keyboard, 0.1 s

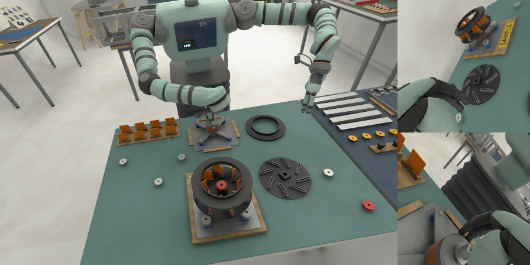R -5 572 692, 2 100 1, -19 -1 98, 60, tips 13 1 105, 21 73 106, 5 74 106. L 342 472 618, 0 100 1, 39 0 92, 48, tips 12 -9 104, 20 -69 105, 5 -69 106. Base. Camera 644, -7 67 74, 99 10 0

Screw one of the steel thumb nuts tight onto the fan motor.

R> a15 r5 s3 e4 z11 thumb 0 2 0
